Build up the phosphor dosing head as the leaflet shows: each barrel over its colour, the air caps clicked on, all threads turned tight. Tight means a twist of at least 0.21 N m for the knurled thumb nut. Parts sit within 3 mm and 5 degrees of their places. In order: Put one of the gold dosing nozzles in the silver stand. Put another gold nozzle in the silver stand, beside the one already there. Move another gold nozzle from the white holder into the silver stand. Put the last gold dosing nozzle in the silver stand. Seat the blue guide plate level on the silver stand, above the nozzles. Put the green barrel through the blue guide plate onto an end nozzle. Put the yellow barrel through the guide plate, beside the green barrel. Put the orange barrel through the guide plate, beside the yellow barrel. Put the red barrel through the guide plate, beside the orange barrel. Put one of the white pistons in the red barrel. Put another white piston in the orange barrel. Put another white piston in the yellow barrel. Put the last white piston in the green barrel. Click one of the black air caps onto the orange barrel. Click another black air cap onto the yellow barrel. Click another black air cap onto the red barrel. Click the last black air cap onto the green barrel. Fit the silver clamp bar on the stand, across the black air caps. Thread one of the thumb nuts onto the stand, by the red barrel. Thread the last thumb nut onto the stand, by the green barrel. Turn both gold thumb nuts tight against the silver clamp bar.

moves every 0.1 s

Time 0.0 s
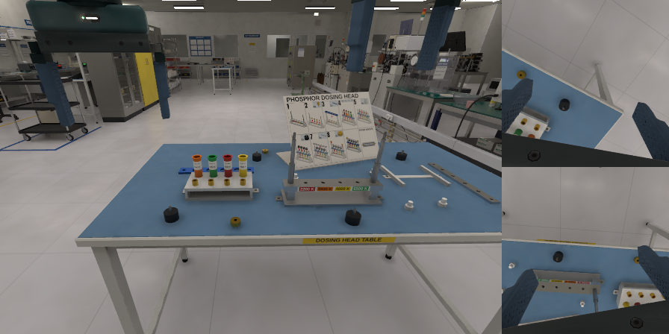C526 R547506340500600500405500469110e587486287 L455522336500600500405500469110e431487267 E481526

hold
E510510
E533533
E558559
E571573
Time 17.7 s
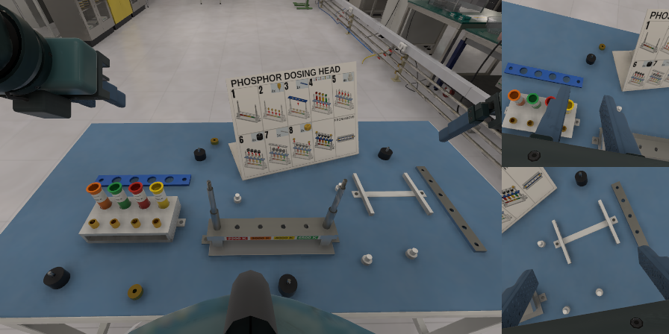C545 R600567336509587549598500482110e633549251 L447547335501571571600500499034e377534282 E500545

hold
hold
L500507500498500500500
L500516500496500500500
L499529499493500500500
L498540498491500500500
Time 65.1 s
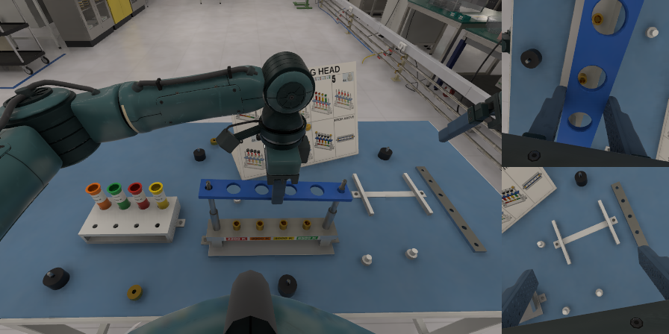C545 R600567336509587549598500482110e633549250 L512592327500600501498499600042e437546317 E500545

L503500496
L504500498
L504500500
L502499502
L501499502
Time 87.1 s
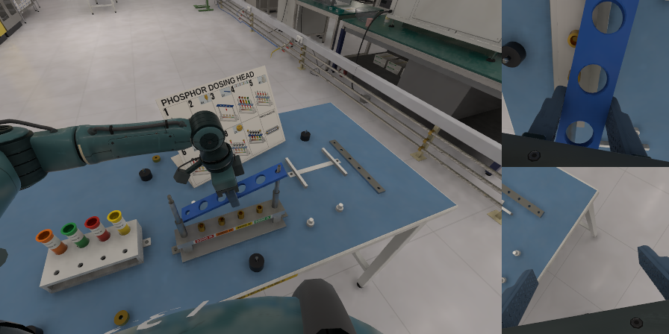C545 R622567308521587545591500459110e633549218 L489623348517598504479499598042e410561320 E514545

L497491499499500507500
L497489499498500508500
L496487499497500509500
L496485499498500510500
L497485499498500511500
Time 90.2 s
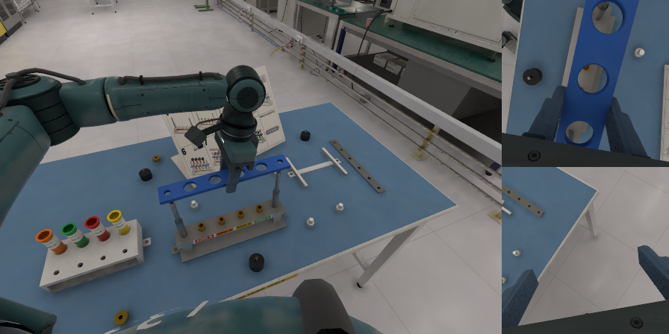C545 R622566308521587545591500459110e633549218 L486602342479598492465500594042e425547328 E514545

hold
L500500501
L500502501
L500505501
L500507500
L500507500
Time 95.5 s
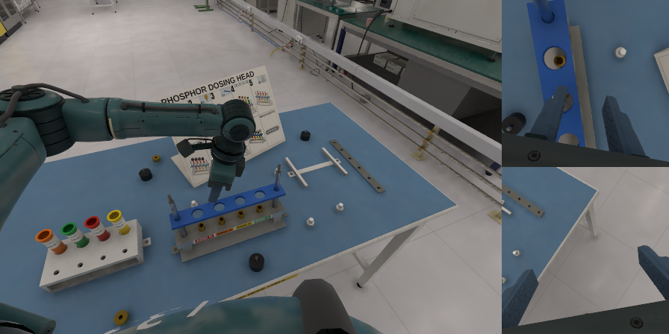C545 R622566308521587545591500459110e633549218 L475616347467594503506499600040e422551327 E514545

L470500515502535509500e485487496
L470499515503535509500
L471499515504535509500
L471499515505535509500
L472498515506535508500
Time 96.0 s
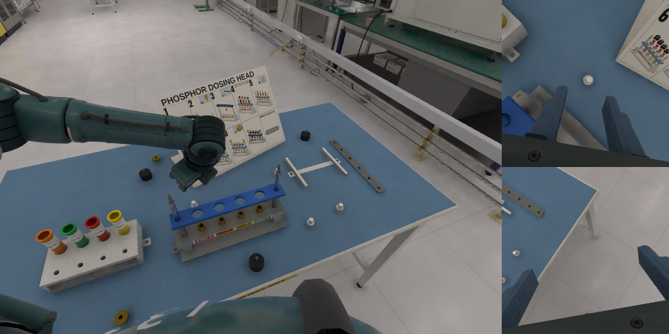C545 R622567308521587545591500459110e633549218 L460616356464587533565499576040e411545323 E514545

L473497515506535507500
L474497515507535506500
L475498515508535505500
L475498515509534503500
L476497514509534502500
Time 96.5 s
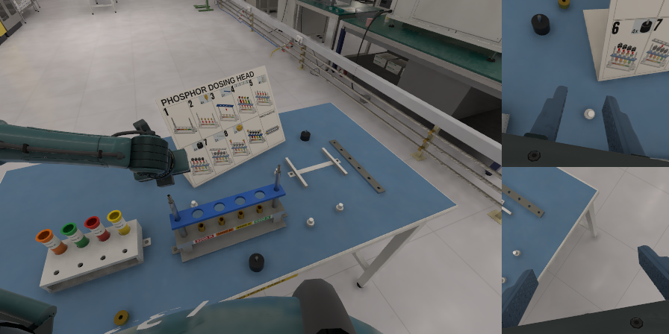C545 R622567308521587545591500459110e633549218 L446614364487579561598499522040e390543308 E514545

L478497512509533502500
L480497511508531501500
L484497509507525500500
L489498506505517500500
L494499503503510500500
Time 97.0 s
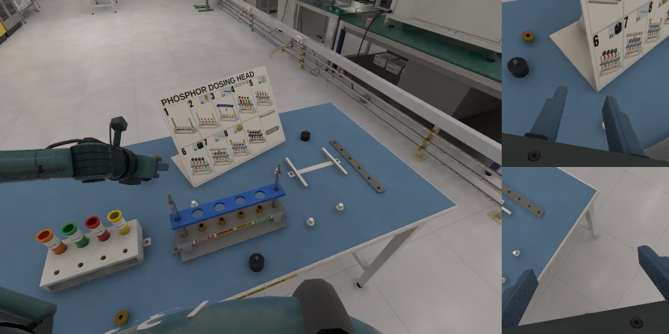C545 R622566308521587545591500459110e633549218 L437613369516571569597500477040e376543289 E514545

hold
hold
hold
B501499503
B503497513
B505493526
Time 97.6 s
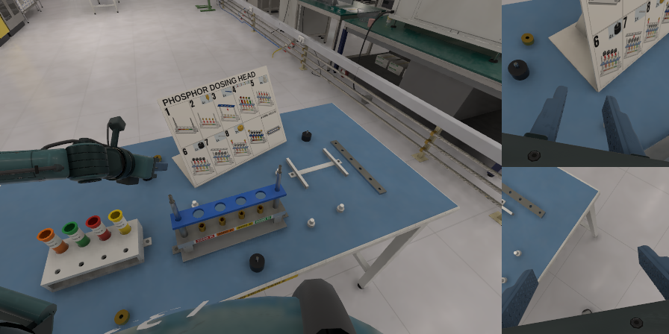C545 R622566308521587545591500459110e633549218 L437613369517571569597500475040e375543287 E514545

B508489539
B512485551
B515483561
B516481569
B517480574
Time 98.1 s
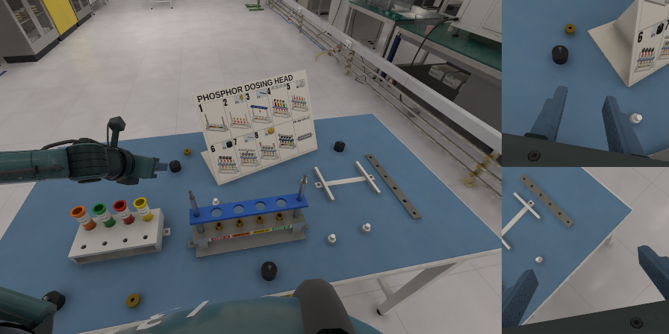C545 R622567308521587545591500459110e633549218 L437613369517571569597500475040e375543287 E514545

B518479577
B518479577
B518479574
B516481569
B514483562
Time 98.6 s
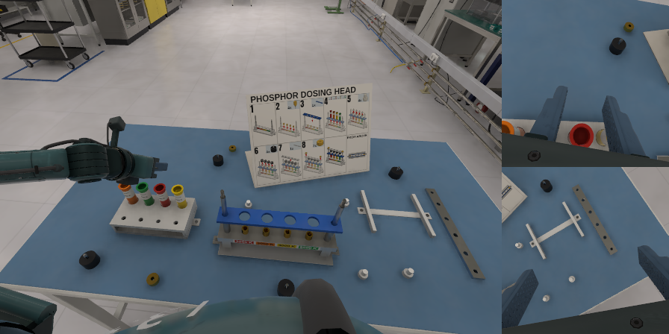C545 R622567308521587545591500459110e633549218 L437613369517571569597500475040e375543287 E514545

B512486553
B510488541
B506492528
B503496514
hold
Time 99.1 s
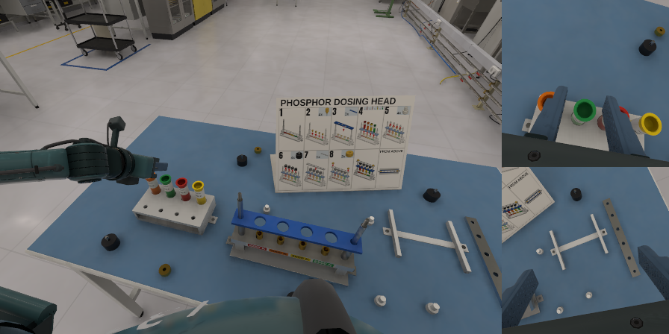C545 R622567308521587545591500459110e633549218 L437613369517571569597500475040e375543287 E514545

hold
hold
hold
E497500
E481500
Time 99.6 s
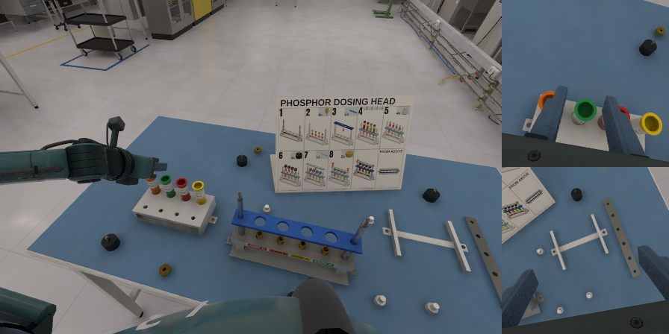C545 R622567308521587545591500459110e633549218 L437613369517571569597500476040e375543287 E514545

E459500
E443500
E449500
hold
hold
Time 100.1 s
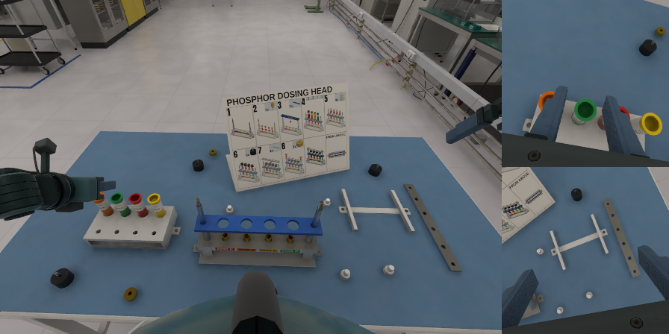C545 R602567334510587549598500481110e633549249 L408613351501571571600500498040e366543257 E501545

hold
hold
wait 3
L501504501
L503509501500501500500
L504513502
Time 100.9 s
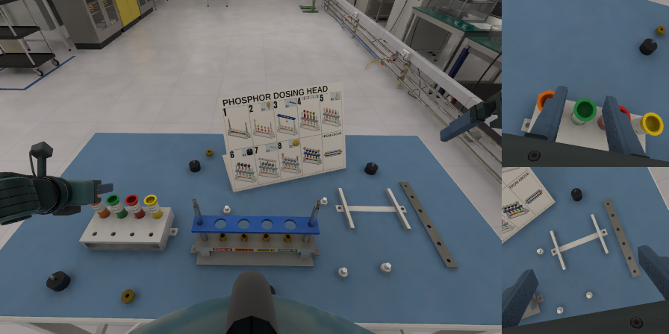C545 R601567335509587549598500482110e633549250 L407615350501571571600500499040e366543257 E500545

L504514502
L504513502500501500500
L504511502
L502506501
hold
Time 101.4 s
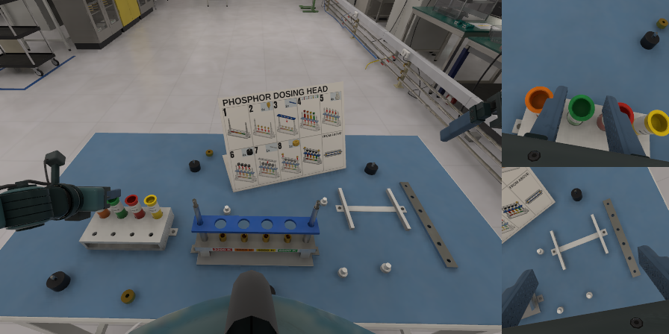C545 R601567335509587549598500482110e633549250 L409621351502571571600500498040e367545261 E500545

L500500500
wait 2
L500504501
L500509501
L500514502
L500517501499500500500
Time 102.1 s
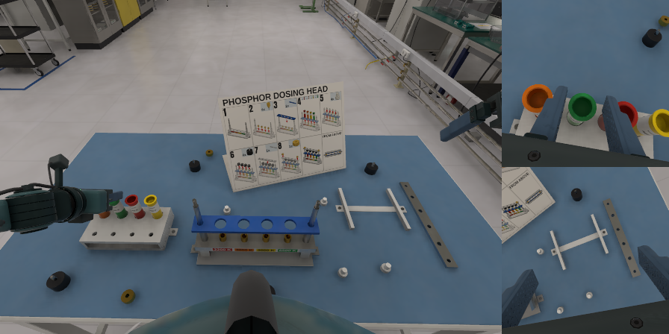C545 R601567335509587549598500482110e633549250 L409624352502571571600500498040e368546263 E500545

L500515501
L500511500
L500505500
hold
hold
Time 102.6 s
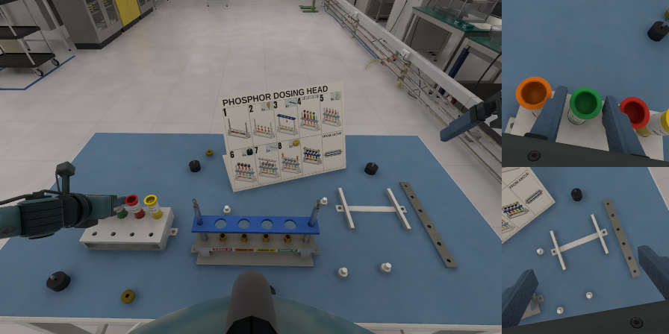C545 R601567335509587549598500482110e633549250 L409629352502571570600500497040e369547265 E500545

L500500500500500500460
hold
hold
hold
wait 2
L500496500
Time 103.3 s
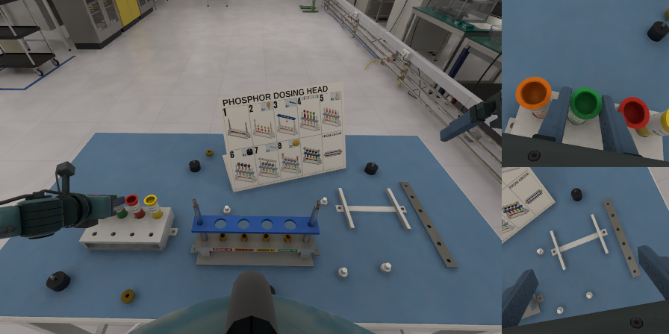C545 R601567335509587549598500482110e633549250 L409629352502571570600500497031e369547265 E500545

L500490500
L500482500
L500475499
L500469498
L500466495
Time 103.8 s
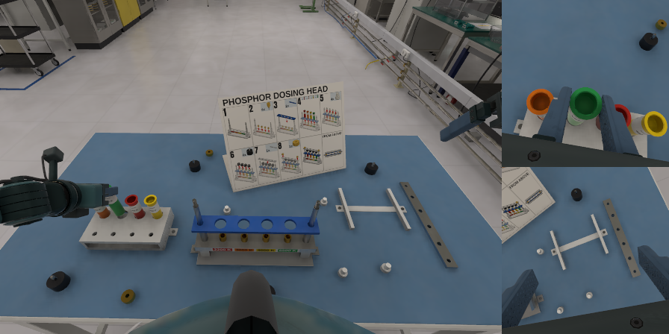C545 R601567335509587549598500482110e633549250 L409617351502571570600500497031e367544261 E500545

L501464488501501500500
L504463481501502500500
L512466478500503500500
L522471480500503500500
L536479486500503500500
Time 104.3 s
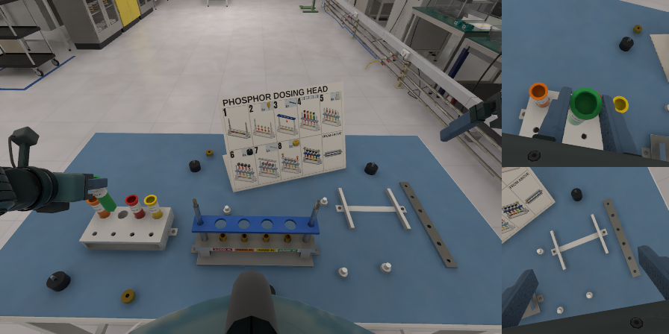C545 R601566335509587549598500482110e633549250 L416600342504571570600500494031e365542248 E500545

L547484493500503500500
Re500500501 L554488497500504500500e508491543
L556490499500504500500
L556489500500503500500
L557490499499503499500
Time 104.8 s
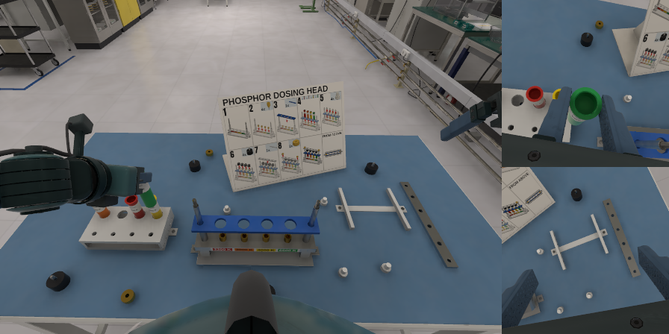C545 R601566335509587549598500482110e633548250 L444593340509571570599500488031e370538270 E500545

L557490499500503499500
L557490498500504500500
L557492497500504500500
L556494496500503500500
L556499494500503500500e552495544
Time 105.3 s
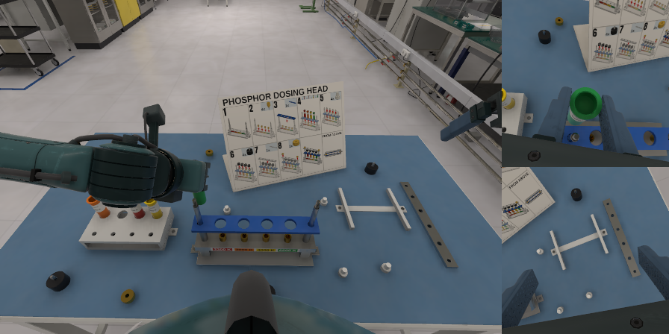C545 R601566335509587549598500482110e633548250 L475589338513571570598500482031e391535298 E500545

L556502492500504500500
L556505490500504500500
L556507489500503499500
L556507489500503499500
L556506489500503500500
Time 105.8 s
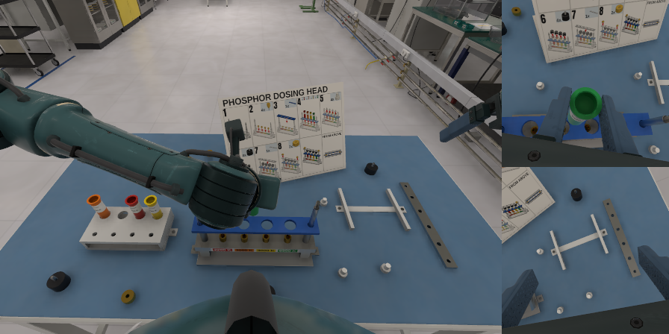C545 R601567335509587549598500482110e633548250 L504593333517571569597500476031e421537315 E500545

L552506490500503500500
L545505491500503500500
L533504493500503500500
L521502496
L510501498
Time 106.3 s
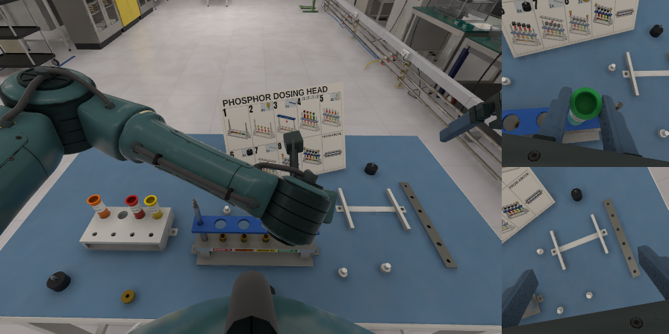C545 R601567335509587549598500482110e633548250 L523595329519571568596500472031e442540318 E500545

hold
hold
hold
hold
L500502502
L499506503
